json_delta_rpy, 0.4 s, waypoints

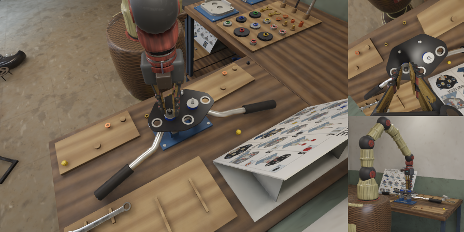R 494 -94 1001, 0 0 -100, 37 93 0, 22. Camera 807 -197 1422, -54 20 -82, 43 90 -7

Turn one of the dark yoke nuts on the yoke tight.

{"arm": {"position": {"x": 0.4, "y": 0.0, "z": 0.0}, "rotation": {"roll": 0.0, "pitch": 0.1, "yaw": 51.7}}}
